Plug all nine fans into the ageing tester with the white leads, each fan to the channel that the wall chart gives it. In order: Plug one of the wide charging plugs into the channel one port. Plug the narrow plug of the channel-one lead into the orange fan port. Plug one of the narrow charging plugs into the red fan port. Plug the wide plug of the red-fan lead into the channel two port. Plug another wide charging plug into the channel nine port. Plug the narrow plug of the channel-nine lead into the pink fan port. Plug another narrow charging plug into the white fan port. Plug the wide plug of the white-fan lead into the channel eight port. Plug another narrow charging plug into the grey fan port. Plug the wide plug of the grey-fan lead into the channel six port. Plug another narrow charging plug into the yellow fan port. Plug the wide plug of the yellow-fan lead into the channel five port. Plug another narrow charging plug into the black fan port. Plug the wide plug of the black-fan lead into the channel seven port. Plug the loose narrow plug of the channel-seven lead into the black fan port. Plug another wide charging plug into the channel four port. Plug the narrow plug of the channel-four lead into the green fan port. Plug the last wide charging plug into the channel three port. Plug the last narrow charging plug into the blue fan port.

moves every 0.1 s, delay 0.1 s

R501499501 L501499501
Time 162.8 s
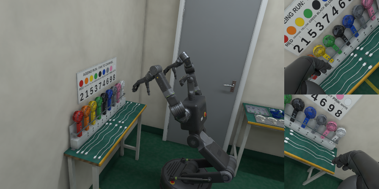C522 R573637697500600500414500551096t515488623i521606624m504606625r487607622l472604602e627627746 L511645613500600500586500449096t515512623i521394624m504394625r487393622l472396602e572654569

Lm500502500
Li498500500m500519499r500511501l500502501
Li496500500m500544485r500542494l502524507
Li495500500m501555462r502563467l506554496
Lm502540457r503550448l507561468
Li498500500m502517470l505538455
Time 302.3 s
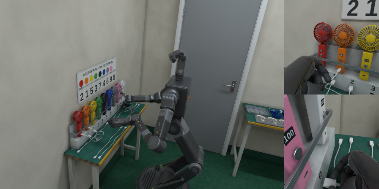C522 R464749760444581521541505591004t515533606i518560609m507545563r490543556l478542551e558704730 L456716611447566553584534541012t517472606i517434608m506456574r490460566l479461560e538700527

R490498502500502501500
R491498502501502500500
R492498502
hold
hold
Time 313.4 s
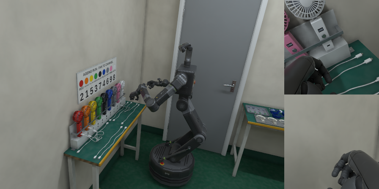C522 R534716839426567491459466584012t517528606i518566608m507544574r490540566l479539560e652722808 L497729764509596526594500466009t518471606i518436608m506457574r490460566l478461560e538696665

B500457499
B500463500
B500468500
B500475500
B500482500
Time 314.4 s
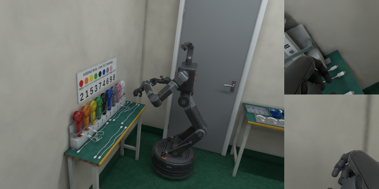C522 R542716862426567491459466584012t517528606i518566608m507544574r490540566l479539560e661722834 L505729787510596526594500466009t518471606i518436608m506457574r490460566l478461560e547696691

hold
L499504500
L498509499
L495519497
L493527496
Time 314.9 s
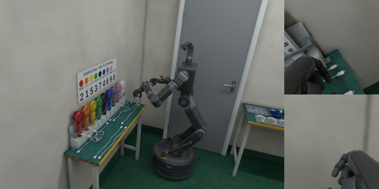C522 R542716862426567491459466585012t517528606i518566608m507544574r490540566l479539560e661722834 L504732787510596526594500466009t518471606i518436608m506457574r490460566l478461560e548696691

L492532496
L493531496500499500500
L494523497
L496515498
L498506500
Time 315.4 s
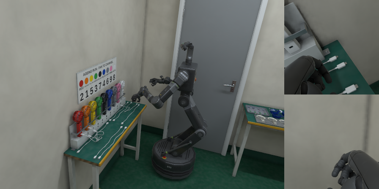C522 R542716862426567491459466584012t517528606i518566608m507544574r490540566l479539560e661722834 L501746785510596526594500467009t518471606i518436608m506457574r490460566l478461560e551700691

L500502500
hold
hold
L500502500502500500500
L500504500504500499500
L500509500509500497500
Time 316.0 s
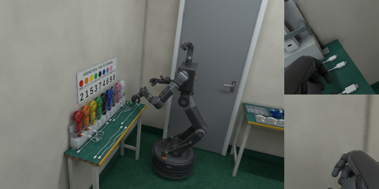C522 R542716862426567491459466584012t517528606i518566608m507544574r490540566l479539560e661722834 L501747785510596528594500466009t518471606i518436608m506457574r490460566l478461560e552700691

L500512500512500496500
L500513499513500495500
L499511499511500496500
L499511500507500498500
L500511501
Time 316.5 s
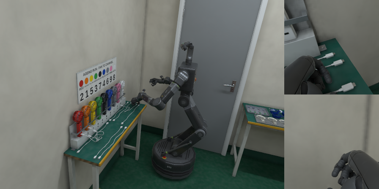C522 R542716862426567491459466584012t517528606i518566608m507544574r490540566l479539560e661722834 L501753785516588544594500466009t518471606i518436608m506457574r490460566l478461560e555702688

L501510503
L502508505
L503505508
L504501510e498501507
L504500511e498501507
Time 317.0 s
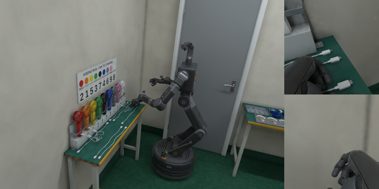C522 R542716862426567491459466584012t517528606i518566608m507544574r490540566l479539560e661722834 L502757788516588546594500466009t518471606i518436608m506457574r490460566l478461560e557704690

L504500511
L503502509i499500500
L503504507t500500501
hold
L501504502
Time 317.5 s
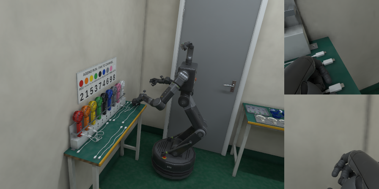C522 R543716862426567491459466584012t517528606i518566608m507544574r490540566l479539560e661722834 L503757792516588546594500466009t518470606i518436608m506457574r490460566l478461560e556705693

L501504501500500500500
Lt499501502
hold
Lt500496501i501505500
hold
Lt500496500i501505500
L500504501i500505500
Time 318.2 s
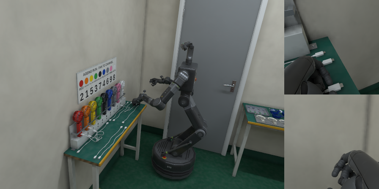C522 R543716862426567491459466584012t517528606i518566608m507544574r490540566l479539560e661722834 L503757792517587546594500466004t518467606i518440608m506457574r490460566l478461560e556705693

Lt500498500i500505500
Lt500502500i500501499
Lt500499499i501502498m500500499r500500499l501500499
Lt500496498i501504497m500500497r500500497l501500497
Lt500495498i501505497
Lt500494498i501507497m500500497r500500497l501500497
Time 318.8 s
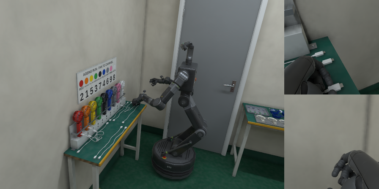C522 R543716862426567491459466584012t517528606i518566608m507544574r490540566l479539560e661722834 L503757792516587546594500466001t518466605i519442607m506456572r490460564l479461558e556705693

L500499500m500500497r500500497l501500497
L500494500m500500497r500500497
L500488500m500500497r500500497l500500498
L499482499500499500500m500500497r500500497l500500498
L499476496500496500500
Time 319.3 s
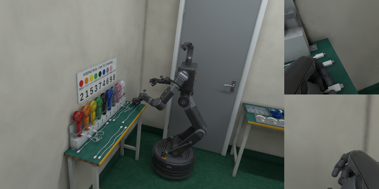C522 R542716862426567491459466585012t517528606i518566608m507544574r490540566l479539560e661722834 L503754792516588546594500466001t518466606i519443608m506456567r490460560l479461554e556705693

L498468493500490500500m500500497r500499498l500499498
L497461489500485500500
L495455486500482501500
L493459483500480501500m500499498r499499499l500499499
L491468482500480500500e500501500
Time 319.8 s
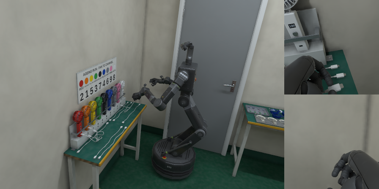C522 R542716862426567491459466584012t517528606i518566608m507544574r490540566l479539560e661722834 L501736787505587548599501488001t518466606i519443608m506456564r491459558l479460552e557705690

L490480483500479500500e501502503
L489488484500479500500r500499499l500499499
L489494486500480500500
L489497485500480500500
L488498484499479501500
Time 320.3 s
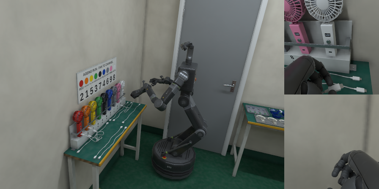C522 R542716862426567491459466584012t517528606i518566608m507544574r490540566l479539560e661722834 L496728779488587547597501523002t518466606i519443608m506455562r490458556l478458551e559706692

L488499484499479501500
L487500484500479500500
L487500484500480500500
L487500483500480500500e498502512
L487500483500480501500e496501513
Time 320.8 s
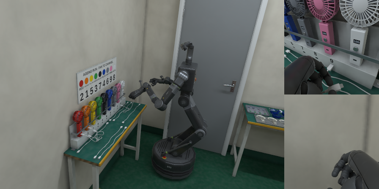C522 R542716862426567491459466584012t517528606i518566608m507544574r490540566l479539560e661722834 L489728770471587540583502556002t518466606i519443608m506455562r490458556l478458551e560710698

L487499484500479501500e496501515
L487500484499479500500
L487500485499479500500
L488501486500480500500
L488501487500481501500
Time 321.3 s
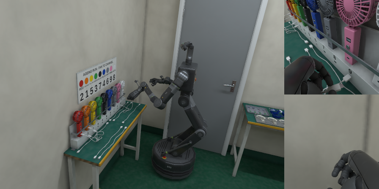C522 R542716862426567491459466584012t517528606i518566608m507544574r490540566l479539560e661722834 L482728761459587527557502582002t518466606i519443608m506455562r490458556l478458551e559710706

L487502488500483501500
L483505488500484500500
L477508487500485500500
L477510488499488500500
L481508492500491501500
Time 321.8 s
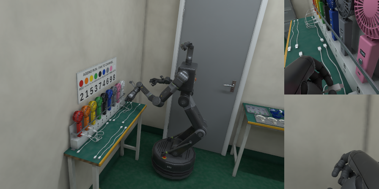C522 R542716862426567491459466584012t517528606i518566608m507544574r490540566l479539560e661722834 L473731755452587514532502595002t518466606i519443608m506455562r490458556l478458551e556709715

L488505495500494501500
L495502498
hold
L500499500500500500500
hold
Lt501492496i501509495m500500501r500499500l500500501
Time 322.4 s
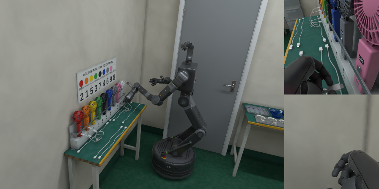C522 R542716862426567491459466585012t517528606i518566608m507544574r490540566l479539560e661722834 L468733753451586510525503597002t518466606i519443608m506455562r490458556l478458551e553707718

L496500501501500499500t502486492i503514491r500499501
L491500502501500498500t502481489i504518488
L487500503502500498500r499500500
L486499504502500498500t502484491i504516490m500499499r500500499l501500499e489490506
L488500503502500498500t501489494i502512493r500499498l500500499
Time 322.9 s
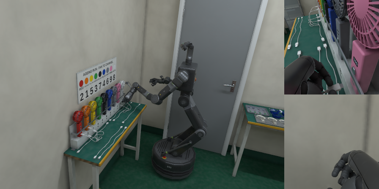C522 R542716862426567491459466584012t517528606i518566608m507544574r490540566l479539560e661722834 L465733754452587511525501597002t518466606i518443608m506455563r490457557l478458552e551705720

L491499502t501491496i502510495
Lt501490495
L499499500
hold
hold
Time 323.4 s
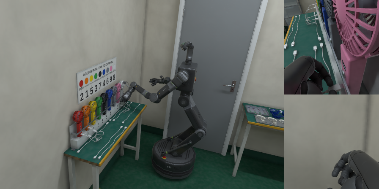C522 R542716862426567491459466584012t517528606i518566608m507544574r490540566l479539560e661722834 L462733755454588513525499597002t518466606i518443609m506454562r490456555l477458550e549702722

L499499500
L498499501
L498499502
L498499501
hold
L498499500i502510493r500501501l501500500
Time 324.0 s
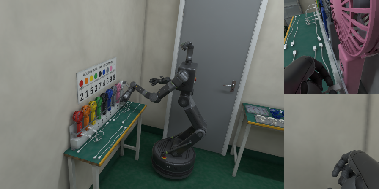C522 R542716862426567491459466584012t517528606i518566608m507544574r490540566l479539560e661722834 L461733755454588513525499597002t518466606i518443609m506454562r490456555l477458550e548702723

Lt501487493i502512492
Lt502485492i503514491
Lt502484491i501515490
Lt503482489i498517488
hold
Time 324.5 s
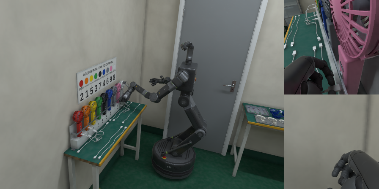C522 R542716862426567491459466584012t517528606i518566608m507544574r490540566l479539560e661722834 L461733755454588513525499597002t516465606i520443608m506454562r490457556l478458551e548702723

Lt504485491i502515490r500499499
Lt504490494i502511493
Lt504490495i501510494
L498499501502499500500t503489494i500512492
L497498502503498500500t503486493i500513491
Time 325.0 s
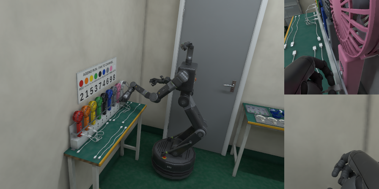C522 R542716862426567491459466584012t517528606i518566608m507544574r490540566l479539560e661722834 L461733755454588513525499597001t517465606i522443609m506454562r490456555l478458550e548702723

L496498501504498499500t503485492i501514491
L495498501504498499500t504483490i503516489
Lt505481488i504517488
Lt505480487i504518487
L496499501
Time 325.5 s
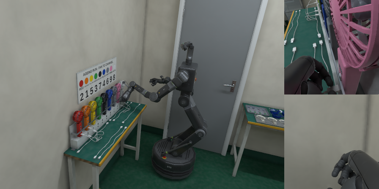C522 R543716862426567491459466584012t517528606i518566608m507544574r490540566l479539560e661722834 L460733756455588516522493597002t516466607i518443608m506454562r490456555l478458550e548701724

hold
hold
L495499501501499501500
L494499502502498502500
L492498502502498502500
L492498502502498501500
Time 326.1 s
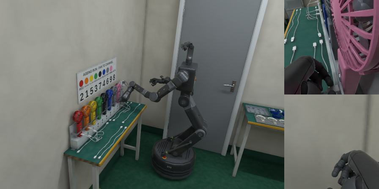C522 R543716862426567491459466584012t517528606i518566608m507544574r490540566l479539560e661722834 L459733756453587517520492598002t516466607i518443608m506454562r490456555l478458550e547701724

L492498502502498501500
L492499502502498501500
L493499501501498501500
hold
hold
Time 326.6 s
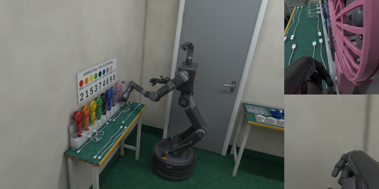C522 R543716862426567491459466584012t517528606i518566608m507544574r490540566l479539560e661722834 L458732756452586517517490598002t516466607i518443608m506454562r490456555l478458550e547700726

hold
hold
L498500500500504500500t504484490i503514491
L499500500500508500500t501494497i501505497
Lt500501500i500499500
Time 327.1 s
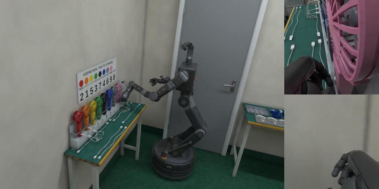C522 R543716862426567491459466585012t517528606i518566608m507544574r490540566l479539560e661722834 L457732756452586519520490597002t518466607i519443608m506454562r490456555l478458550e547700725

L499500500500503500500t499502500
L501501500499501502500t500503500i500498500
L504502500498502504500t500504500i500495500m500500501r500501501l500500501
L507503500497503506500i499494500m500501504r500501502l500501501
L508504500496503508500t500501500i499496500m500502507r500502506l501502505
